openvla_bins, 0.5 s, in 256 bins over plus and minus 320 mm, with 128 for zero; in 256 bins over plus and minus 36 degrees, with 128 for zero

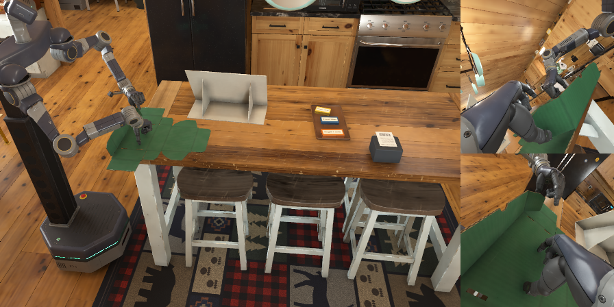R -445 -82 1966, 2 78 63, 12 -63 77, 49, tips 16 3 124, 15 89 125, 6 43 72, -10 40 64, -21 40 58. L -487 -227 2067, 42 90 -15, -30 29 91, 54, tips 16 1 124, 15 -93 125, 6 -44 74, -10 -41 66, -22 -39 60. Base. Camera 1170, -2 -78 -62

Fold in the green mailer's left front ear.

128 128 128 128 128 128 127 128 128 128 128 128 128 128 128 128 128 128 128 128 128 128 123 142 108 129 236 213 139 128 128 128 128 128 128 128 128 128 128 128 128 128 128 128 128 128 128
